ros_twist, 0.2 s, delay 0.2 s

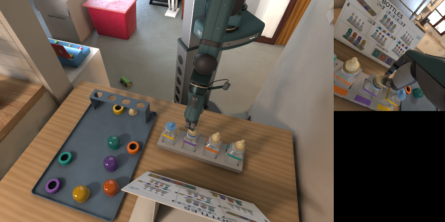R 447 -371 171, 6 6 -100, 61 -79 -1, 0, tips 15 35 124, 16 56 125, 7 45 63. Base. Camera 773 -640 812, -54 26 -80, 42 91 2

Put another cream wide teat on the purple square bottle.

twist: {linear: {x: 0.000, y: 0.000, z: 0.000}, angular: {x: 0.00, y: 0.00, z: 0.00}}
gripper: {position: 0.012}
thumb: {thumb_x: 0.000, thumb_y: -0.010, thumb_z: 0.000}
index: {index_x: 0.000, index_y: 0.029, index_z: 0.000}
middle: {middle_x: 0.000, middle_y: -0.002, middle_z: 0.036}
cmd_vel: {linear: {x: 0.000, y: 0.000}, angular: {z: 0.00}}
